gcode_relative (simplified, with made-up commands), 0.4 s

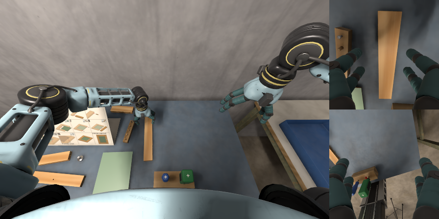R 357 -273 381, 0 0 -100, -35 -94 0, 112, tips 19 -66 131, 19 66 131, -19 66 131, -19 -66 131. L 484 116 91, -1 0 -100, 9 -100 -1, 72, tips 19 44 131, 19 -44 131, -19 -44 131, -19 44 131. Base. Head 0 55. Camera 126 -1 721, 57 0 -82, 0 -100 0

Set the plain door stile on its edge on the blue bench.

T1 G91 G1 X0.0 Y-0.4 Z-0.1
T2 G91 G1 X2.2 Y-2.1 Z-15.6 A-0.1 B-0.1 C-0.5 S72.1
